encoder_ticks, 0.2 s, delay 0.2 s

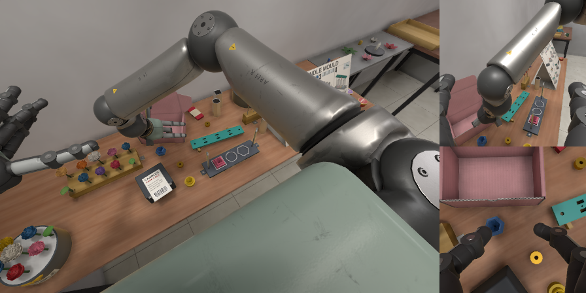R joints 97 -2 -122 81 -72 -18 -72, 629 -45 956, 46 -26 -85, -42 -91 5, 47, tips 0 -33 145, 23 101 131, 0 32 147, -23 101 131. L joints 8 48 17 144 -54 11 167, 432 108 1291, 42 -91 -8, -91 -41 -9, 126, tips 0 76 145, 23 -101 130, 0 -74 147, -23 -101 130. Torso joints 819. Base. Head -30 56. Camera 116 -32 1533, 48 -28 -83, -50 -87 0
3154,2030,663,2966,1228,1845,1231,47,0,-33,145,23,101,131,0,32,147,-23,101,131,2138,2593,2238,3690,1436,2173,3953,126,0,76,145,23,-101,130,0,-74,147,-23,-101,130,819,0,0,2048,1709,2689

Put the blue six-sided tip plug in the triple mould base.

3016,1926,639,2678,1285,1850,1132,47,0,-33,145,23,103,129,0,32,147,-23,103,129,2137,2591,2235,3691,1436,2170,3949,126,0,76,145,23,-103,129,0,-74,147,-23,-103,129,821,0,0,2048,1709,2689
